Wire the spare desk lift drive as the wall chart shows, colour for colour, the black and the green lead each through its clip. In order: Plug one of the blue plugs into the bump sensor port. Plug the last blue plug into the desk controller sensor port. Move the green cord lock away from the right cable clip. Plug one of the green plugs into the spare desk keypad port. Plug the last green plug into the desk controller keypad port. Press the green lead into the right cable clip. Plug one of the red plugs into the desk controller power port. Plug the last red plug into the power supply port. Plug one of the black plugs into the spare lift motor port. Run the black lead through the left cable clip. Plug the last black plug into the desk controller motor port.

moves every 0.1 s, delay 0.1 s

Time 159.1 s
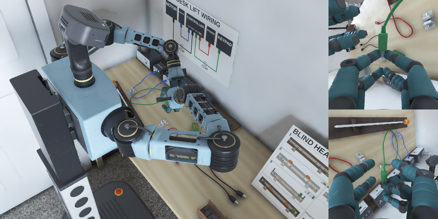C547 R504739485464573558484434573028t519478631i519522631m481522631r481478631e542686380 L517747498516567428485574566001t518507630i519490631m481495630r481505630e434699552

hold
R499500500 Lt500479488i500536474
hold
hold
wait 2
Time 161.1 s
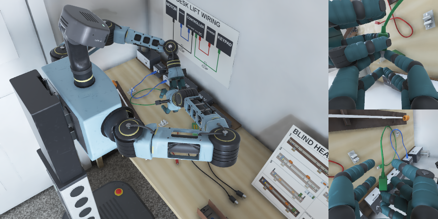C547 R503747492465570563483429569028t519478631i519522631m481522631r481478631e544690387 L517747498517567428485574566001t518507630i519490631m481495630r481505630e434699552

Rt500505500
Rt500505500i500494500m500494500r500506500
Rt500505500i500494500m500494500r500506500
Rt500505500i500494500m500494500r500506500
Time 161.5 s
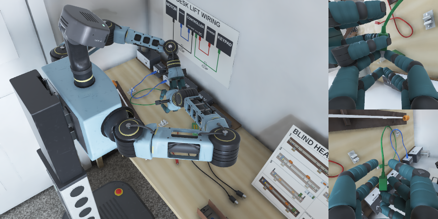C547 R503747492465570563483429569014t519485631i519515631m481516631r481485631e543690387 L517747498517567428485574566001t518507630i519490631m481495630r481505630e434699552

Rt500505500i500494500m500499500r500501500
Rt500505500i500494500r500500499
Rt500505500i500494500
Rt500505500i500495500m500499499
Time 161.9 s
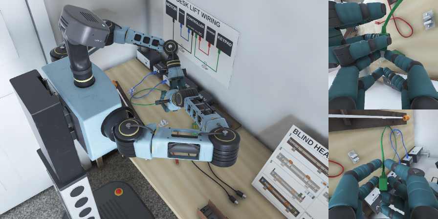C547 R503747492465570563483429569002t519490631i519509631m481515632r481485632e544690387 L517747498517567428486574566001t518507630i519490631m481495630r481505630e434699552

Rt500502499i500495498m500493498r500507498
Rt500509495i500485491m500481492r500519492
Rt500504497i500492495m500489496r500511496
Rt500501499i500497498m500494498r500506498 Lt500480489i499537473
